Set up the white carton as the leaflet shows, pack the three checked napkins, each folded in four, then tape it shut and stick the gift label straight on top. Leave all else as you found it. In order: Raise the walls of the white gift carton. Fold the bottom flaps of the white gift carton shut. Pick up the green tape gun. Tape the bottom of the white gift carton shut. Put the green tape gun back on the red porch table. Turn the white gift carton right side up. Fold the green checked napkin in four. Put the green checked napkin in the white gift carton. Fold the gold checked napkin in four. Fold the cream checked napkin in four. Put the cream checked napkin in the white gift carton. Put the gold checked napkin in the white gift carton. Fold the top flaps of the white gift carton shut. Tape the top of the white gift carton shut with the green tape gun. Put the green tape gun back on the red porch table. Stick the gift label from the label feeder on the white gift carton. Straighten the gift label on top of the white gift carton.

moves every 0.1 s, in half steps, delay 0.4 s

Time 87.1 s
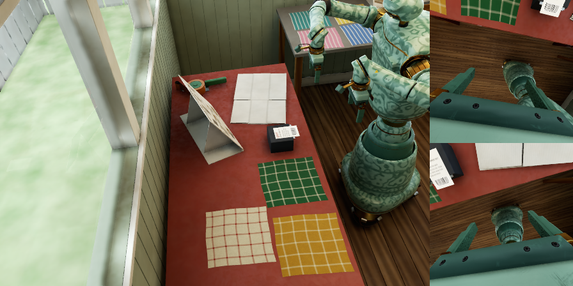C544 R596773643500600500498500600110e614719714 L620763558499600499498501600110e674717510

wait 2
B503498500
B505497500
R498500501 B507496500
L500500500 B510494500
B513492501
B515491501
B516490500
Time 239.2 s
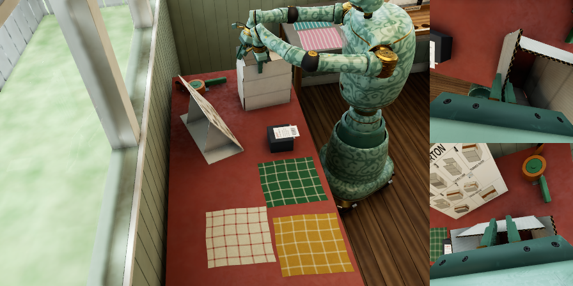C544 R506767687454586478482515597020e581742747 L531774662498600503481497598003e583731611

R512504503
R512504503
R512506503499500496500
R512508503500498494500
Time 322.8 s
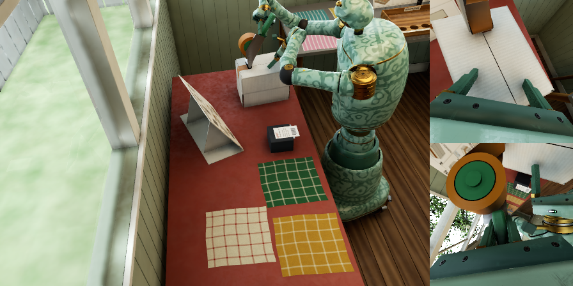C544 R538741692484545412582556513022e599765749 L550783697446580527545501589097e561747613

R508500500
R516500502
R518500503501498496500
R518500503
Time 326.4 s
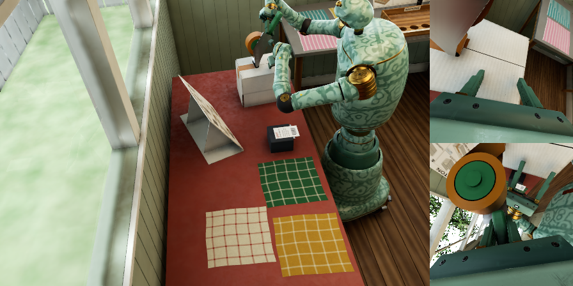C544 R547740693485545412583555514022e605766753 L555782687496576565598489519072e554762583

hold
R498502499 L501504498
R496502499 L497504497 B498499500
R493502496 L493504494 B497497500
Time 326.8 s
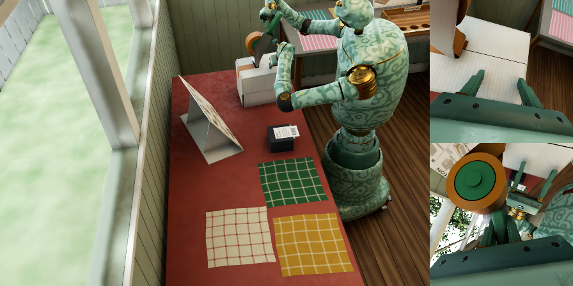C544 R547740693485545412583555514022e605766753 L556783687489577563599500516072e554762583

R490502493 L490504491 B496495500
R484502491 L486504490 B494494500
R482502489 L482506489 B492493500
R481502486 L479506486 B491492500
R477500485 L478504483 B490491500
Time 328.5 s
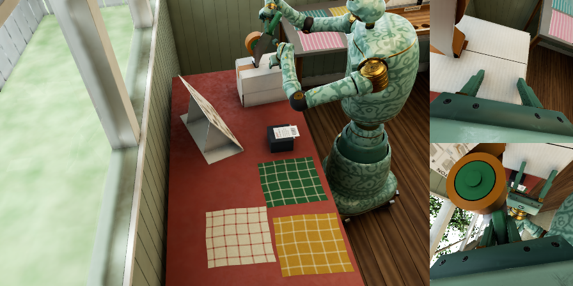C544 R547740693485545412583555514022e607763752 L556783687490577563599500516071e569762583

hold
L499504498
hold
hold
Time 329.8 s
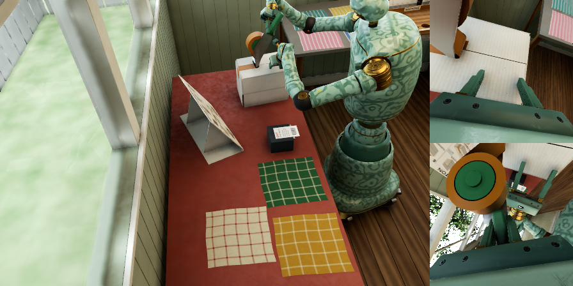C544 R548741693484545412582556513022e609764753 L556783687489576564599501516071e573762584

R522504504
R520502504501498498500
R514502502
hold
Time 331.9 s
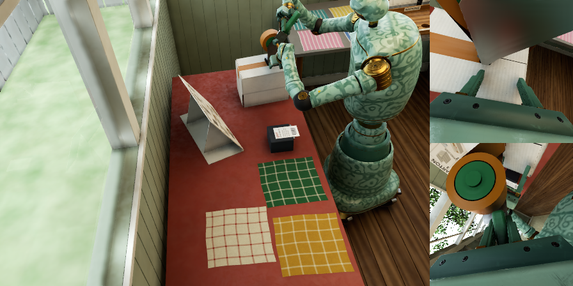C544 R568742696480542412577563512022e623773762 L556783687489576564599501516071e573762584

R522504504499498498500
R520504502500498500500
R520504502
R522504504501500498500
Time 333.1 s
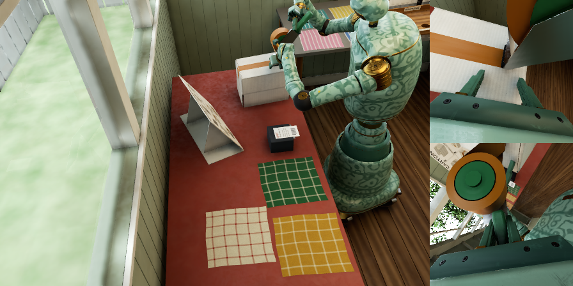C544 R582744699477539411572569512022e635778767 L556783687489576564599501516071e573762584

R522504504
R524504505501500498500
R522504504500500500500
R520504504
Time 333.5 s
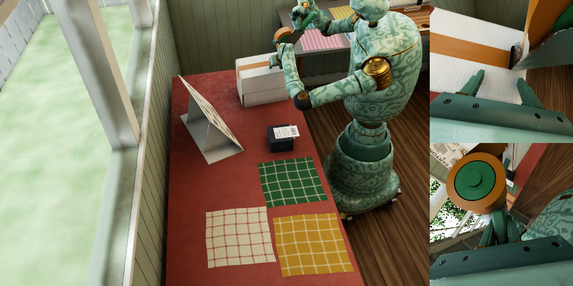C544 R587745699476539411570570512022e639780768 L556783687489576564599501516071e573762584

R512502501
hold
R500502500
hold
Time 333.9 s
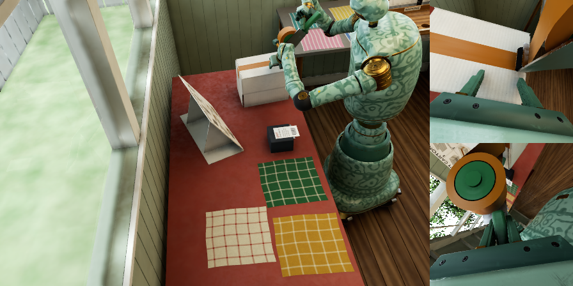C544 R592745700475538411569572511022e644782769 L556783687489576564599501516071e573762584

hold
R504504501499500498500
R510504503498500499500
R514504502
R512504501501500498500e509506498
R512504501500500500500
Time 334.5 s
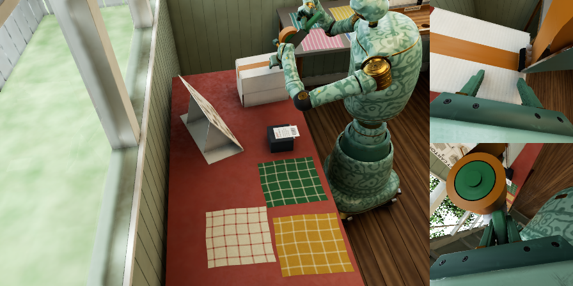C544 R593745700475538411568572512022e646782769 L556783687489576564599501516071e573762584

R512506501500498500500
R512506503500498500500
R513508504499500502500
R514510502499500502500
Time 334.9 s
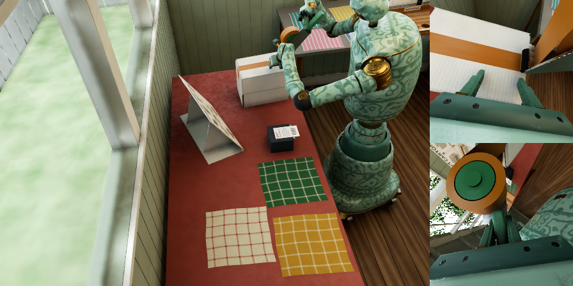C544 R596746701474536411567574511022e648784768 L556783687489576564599501516071e573762584

R514510502500500500500
R512510501498500499500
R510512501498500499500
R510514501501498498500
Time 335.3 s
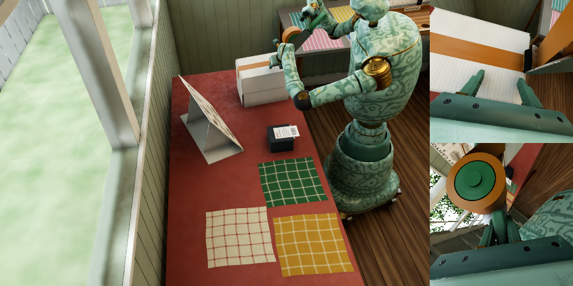C544 R598747701473535410564576511022e651787767 L556783687489576564599501516071e573762584

R510516501501498498500
R506516502
R500516500500500500500
R498514499e505520483
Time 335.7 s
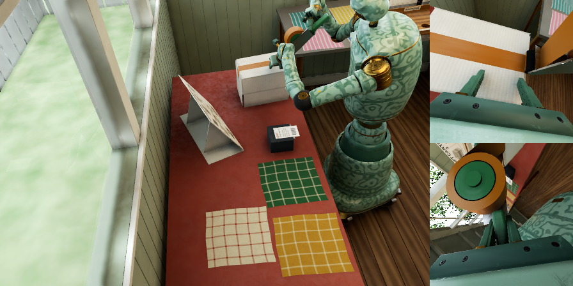C544 R601749702471532410560580509022e655791765 L556783687489576564599501516071e573762584

R500512500498500508500
R500512500
R498512499
R498506501
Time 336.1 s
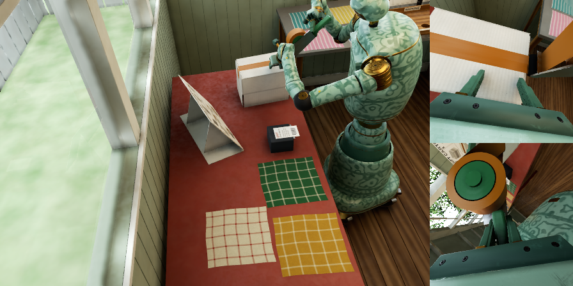C544 R604752702472533410561579510022e659792764 L556783687489576564599501516071e573762584

hold
hold
hold
R497504497501500504500
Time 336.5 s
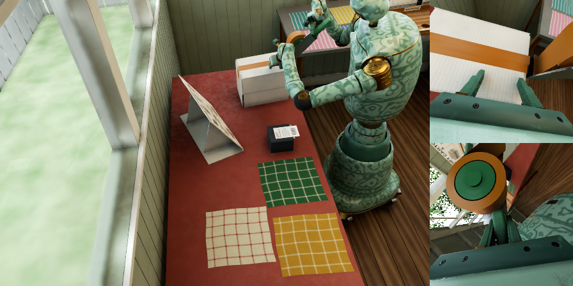C544 R604756702472532410560579510022e661796761 L556783687489576564599501516071e573762584

R495512496
R495516496500500506500
R496516499
R496516499
R496518499e505522476
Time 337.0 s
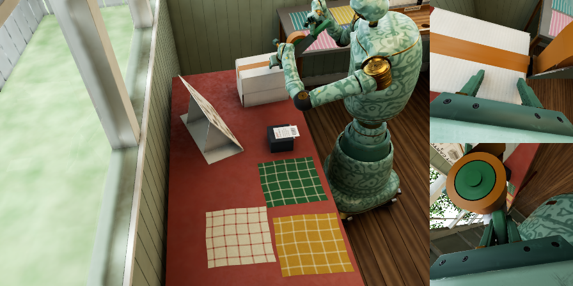C544 R604757702472533410560579510022e661796761 L556783687489576564599501516071e573762584

R496518499e505522474
R496516499e508518477
R496518501e510518480
R496518501e510518480
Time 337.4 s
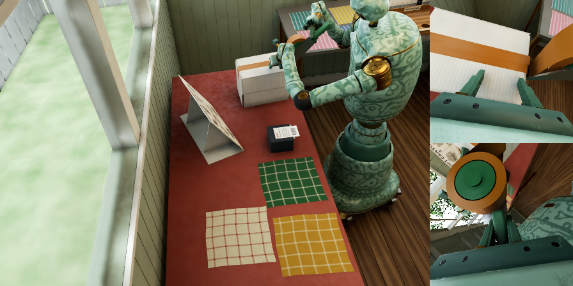C544 R604760702472533410560579510022e664798759 L556783687489576564599501516071e573762584

R496518499e508518477
R496516499
R496516499
R496516499
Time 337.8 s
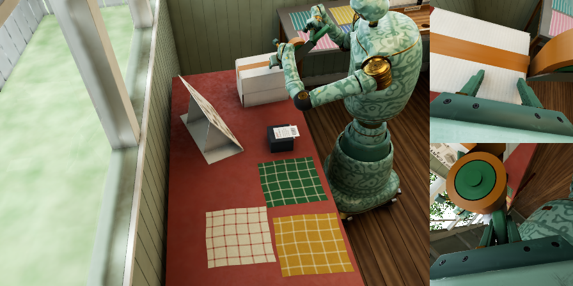C544 R604765702472533410560579510022e666801755 L556783687489576564599501516071e573762584

R496510499
hold
hold
hold
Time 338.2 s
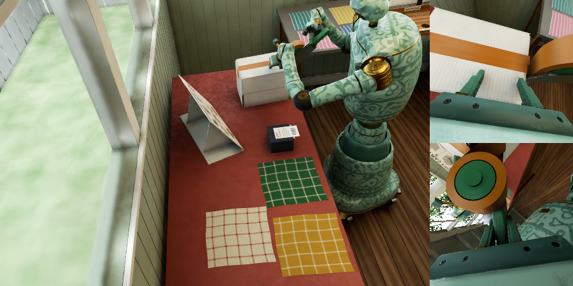C544 R604769702472533410561579510022e668803753 L556783687489576564599501516071e573762584

R492494500499500502500
R488490499500502500500
R486488498501502498500
R486488498501500498500
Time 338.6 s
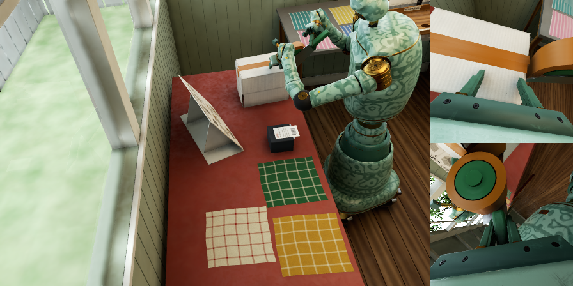C544 R604771702472534410561579511022e669804752 L556783687489576564599501516071e573762584

R488488499500500500500
R488488499500500500500
R486488498501500498500e478496504
R486488498501500498500
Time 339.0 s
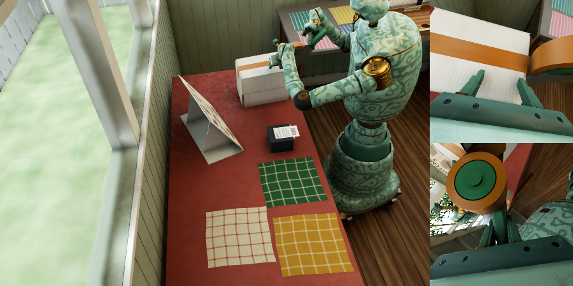C544 R602770702473536411565575511022e667802754 L556783687489576564599501516071e573762584

R488488497500500500500
R488488499500500500500
R486490498501500498500
R486490498501500498500
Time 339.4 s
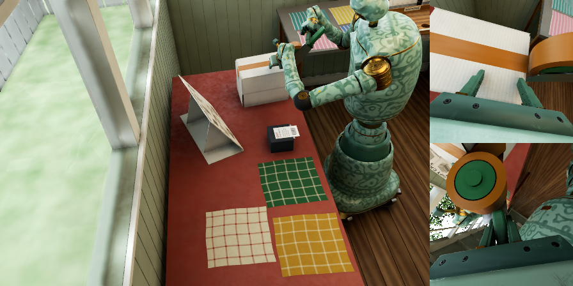C544 R600768701476538411569571512022e663799758 L556783687489576564599501516071e573762584

R486492498501502498500
R484492498501502498500
R484494498500502500500
R484494498500500500500
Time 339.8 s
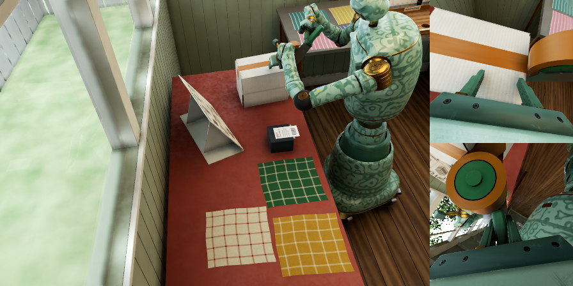C544 R598766701478541411573567513022e659795761 L555783687489576564599501517071e573762584

R486496498499500502500
hold
hold
R494500498
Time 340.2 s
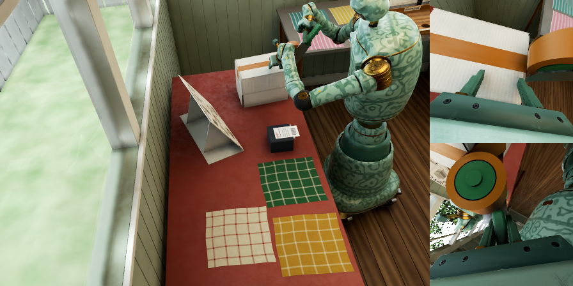C544 R596764701480542412577563513022e656792764 L555783687489576564599501517071e573762584

hold
R496496499499500504500
R498492499499500502500
R500488500
R502486501499500502500
R498488499499500498500
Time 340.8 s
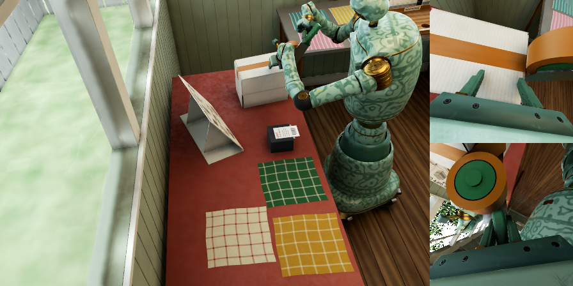C544 R595764701481543412577562513022e655791764 L555783687489576563599501517071e573762584

R492490498499500496500e485492502
R490490499502500494500e482492503
R492490500502500494500
R492490500501500496500
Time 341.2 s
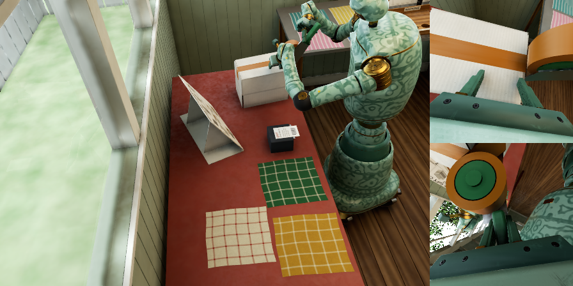C544 R595762701481543412577562513022e654790765 L555783687489576564599501517071e573762584

R492490500501500498500
R492490500499500498500
R490490499499502496500
R488494499500502500500
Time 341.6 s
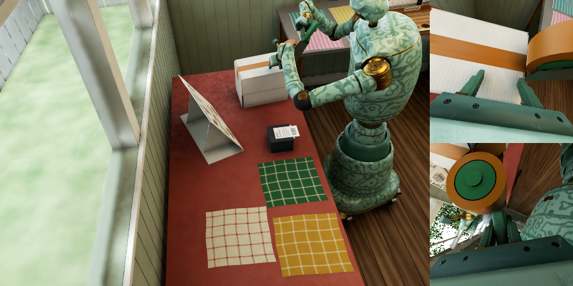C544 R594761700483545412581557514022e650787767 L555783687489576564599501517071e573762584

R488498499500500506500
R490500499
R490500499
hold
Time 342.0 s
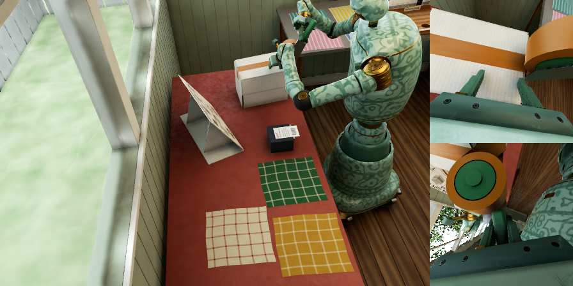C544 R592759700485546412583553514022e648784768 L555783687489576563599501517071e573762584

hold
R496496499
R498494499498500506500
R500492500499500504500
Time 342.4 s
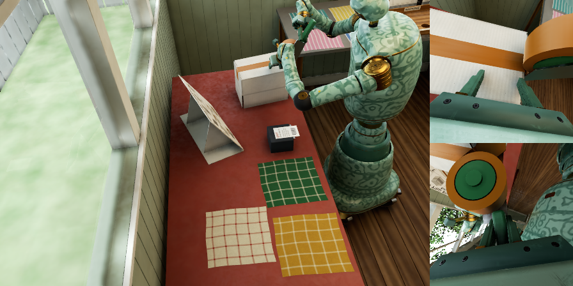C544 R591759700486546412584553514022e646783768 L555783687489576563599501517071e573762584

R500490500499500502500
R500490500
R500492500
R498494499
R496494501
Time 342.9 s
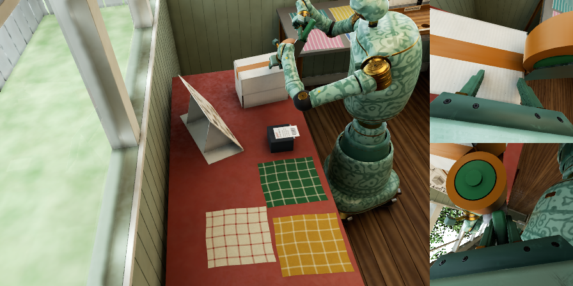C544 R591758700485546412583553514022e646783768 L555783687489576564599501517071e573762584

R496494501499500504500
R496496499498500506500
R496498499
hold
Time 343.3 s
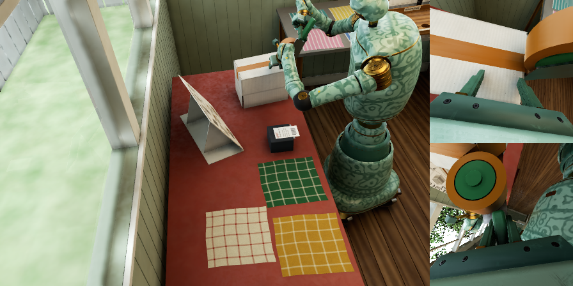C544 R590757700486546412583553514022e645782769 L555783687489576564599501517071e573762584

hold
R504498501 L502508501
R512496501e509510498
R518496503e510506501
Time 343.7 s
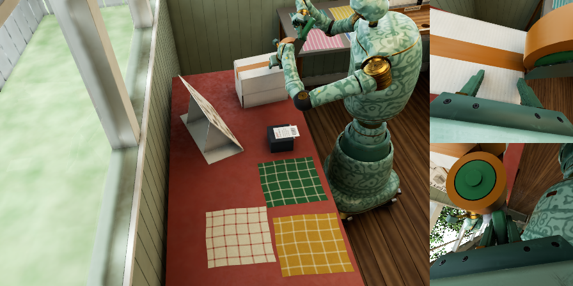C544 R590756700485546412583553514022e645781769 L555783687489576563599501517071e573762584

R520496504e513500504 L502506501
R518496503e515500504
R517492505e513496506 L502504499499502498493
R511474512505498505500e498474514 L504496495
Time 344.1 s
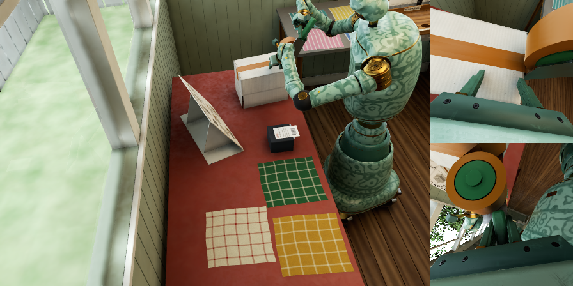C544 R591756700485545412583555514022e646782769 L555783687489576563599501517071e573762584

R505452518510496509500e481450522 L505488491498500499492
R503442519512496510500e473440521 L503480488500500500500
R503440518510496509500 L504478487500500500492
R501440517510496509500 L503478488
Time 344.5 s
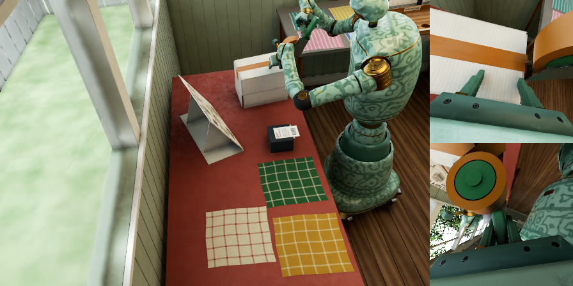C544 R595755701485545412583555514022e649782770 L555783687489577563599500516065e573762584

R498446520512494510500 L505480489500500500495
R486468521517492513500 L509484482502506499500
R472490519520492516500e466470495 L513490475502510499495
R465500519522490517500e462476489 L516494471502512499500
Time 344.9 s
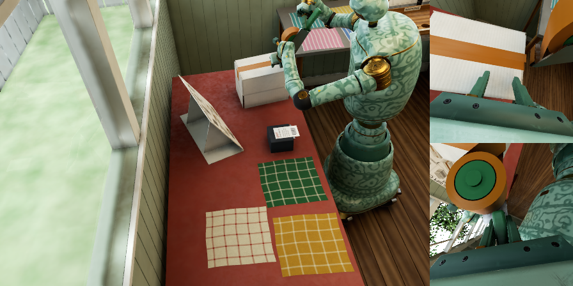C544 R596744705485552416579557521022e645770775 L556779685490577563599500516049e572760582

R465500521524490517500 L516494473502512501495
R465500521524490517500 L518494474502512501500
R465500521524490517500e484464499 L516494473502512499495
R465500521524490517500 L516494473502512499500
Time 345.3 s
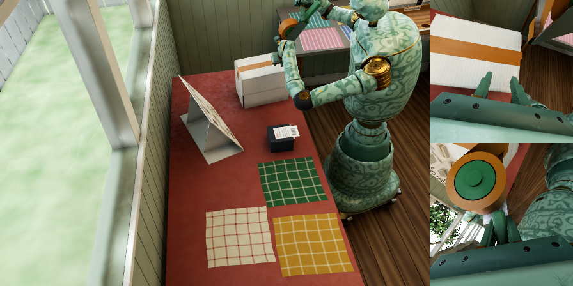C544 R592737710485562423573560534022e639759777 L558776681492576564599500512039e572758578

R464500523526492518500 L516494471502512499495
R465500521524492517500 L516494471502512499500
R465502519524490517500e485474494 L518494474502512501500
R462512516524490517500e487480494 L518494474502512501500
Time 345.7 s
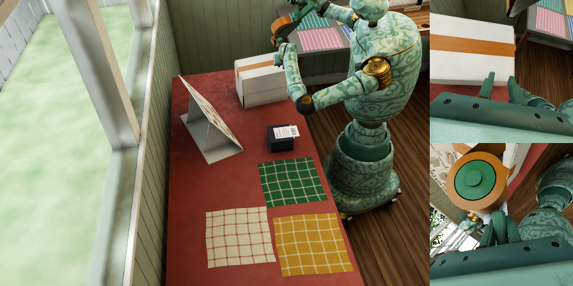C544 R584738714484573434563559551022e633752776 L561775675498575566600499503029e573759572

R459524513524490517500e486492492 L516494471502510499494
R456530510524490517500 L515496469502510499500
R456530510526490518500 L514496471502510499497
R457532511526490518500 L516494471502510499500
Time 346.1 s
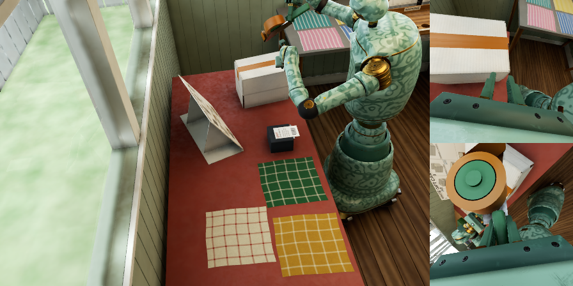C544 R576739719480583448552554566022e629746774 L564773669505574567600499494024e575760566

R457532511524490517500 L516494471502510501500
R456530510524490517500e482514484 L517496469502512501500
R456530510524490517500e485512487 L517496469502512499494
R456528510524490517500 L516494471502510499500
